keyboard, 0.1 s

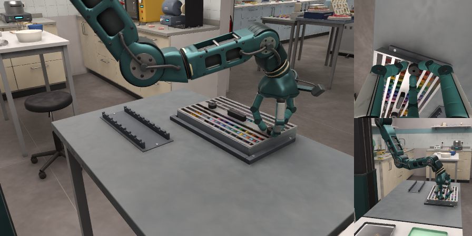R 245 347 688, 0 100 0, -91 0 -42, 29, tips 0 -23 152, 19 11 152, -20 12 152. Base. Camera 402, -1 42 91, 100 2 0

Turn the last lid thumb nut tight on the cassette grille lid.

> a1 q3 x1 index 1 1 0
